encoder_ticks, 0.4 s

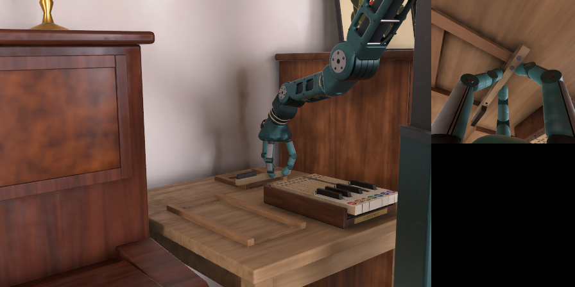R joints -21 31 46 12 -38 161, 566 199 33, 0 0 -100, -85 -53 -1, 28, tips 0 -10 153, 25 14 153, -25 14 153. Torso joints 796. Base. Camera -845 481 371, 98 -7 -17, -8 -100 -2
1813,2403,2571,2188,1616,3884,28,0,-10,153,25,14,153,-25,14,153,796,0,0,2048

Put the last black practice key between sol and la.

1814,2396,2599,2184,1594,3890,12,0,4,145,19,10,151,-18,10,151,796,0,0,2048
